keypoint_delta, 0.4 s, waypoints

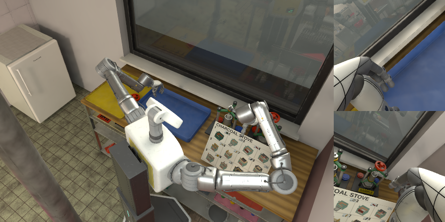R 434 1152 920, 0 100 0, 82 0 58, 104, tips 9 -10 133, 25 112 135, 6 113 135, -11 113 131. L -77 1469 1525, 1 100 0, -70 0 -72, 40, tips 14 -23 134, 26 -79 136, 7 -79 135, -11 -44 71. Base. Camera 2407, -1 74 67, 100 1 0

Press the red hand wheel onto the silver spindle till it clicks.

R500500500500500500500500500t500500500m500500500r500500500 L391541554523501482478501519t500501501m500500501r500500500 B500500500
